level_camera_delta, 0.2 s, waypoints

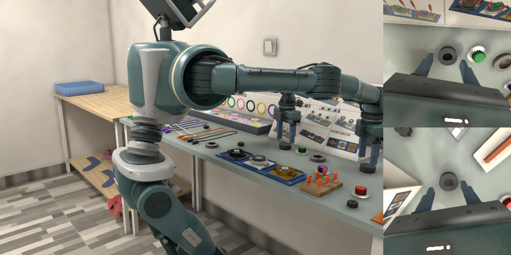R 579 407 1054, 0 100 0, 2 0 -100, 62. L 371 411 1302, -1 100 1, 44 1 -90, 63. Base. Camera 456, -1 26 96, 100 3 0

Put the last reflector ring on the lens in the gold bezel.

R503512496 L500513499500500500500 B500500500
